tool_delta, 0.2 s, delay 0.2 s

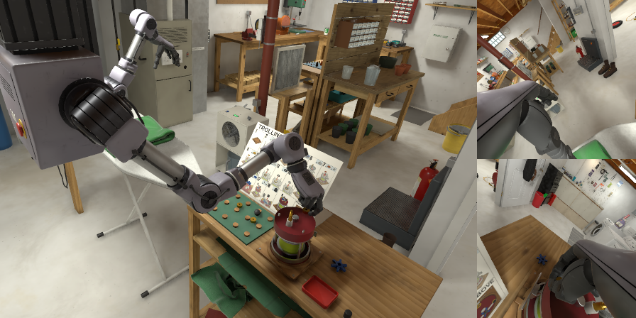R 276 645 802, 1 100 0, 69 -1 -73, 2, tips 18 41 122, 21 52 123, 5 64 124, -12 43 56, -28 39 51. L -308 389 1479, 0 100 0, -73 0 -68, 96, tips 15 12 123, 26 -105 124, 5 -106 125, -16 -106 122, -40 -102 103. Base. Camera 805, 4 51 86, 100 -7 0

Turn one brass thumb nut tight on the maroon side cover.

R496499504501499500523t496485503i501514503m500503501r500499507l500499508 L500501501500500500500t500500500 B500500500
